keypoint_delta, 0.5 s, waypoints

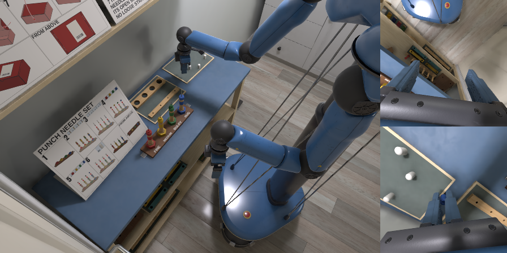R -4 1064 1058, 0 100 0, 18 0 -98, 13. L 121 960 467, 0 100 0, -1 0 -100, 94. Base. Camera 1143, 2 84 55, 100 -3 0

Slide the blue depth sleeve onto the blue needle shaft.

R472389355502501487498500512 L500499499 B500500500
